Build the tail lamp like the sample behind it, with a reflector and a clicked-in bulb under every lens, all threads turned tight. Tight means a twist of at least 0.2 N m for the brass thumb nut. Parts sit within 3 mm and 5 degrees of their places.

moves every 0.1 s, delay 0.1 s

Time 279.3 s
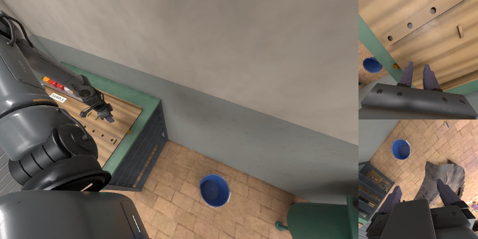C562 R589645190500600500556500417094e577527137 L397685352500600500457500591028e390543331 E555561

B497493487
hold
hold
hold
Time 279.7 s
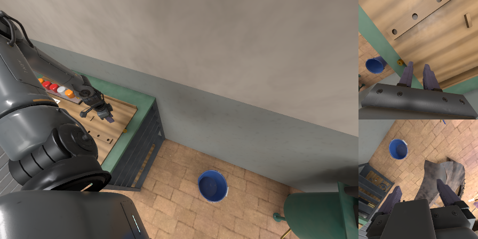C562 R589645190500600500556500417094e577527134 L395685350500600500457500590028e391542329 E555561

hold
hold
hold
L506500497500507500512
L511500493500515500500
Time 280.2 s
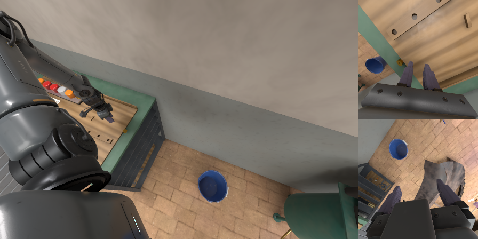C561 R589645190500600500556500417094e577527134 L396685350500600500457500590028e391542329 E555561

L513500492500517500500
L513500492500517500500
L513501492500517500500
L513502492500517500500
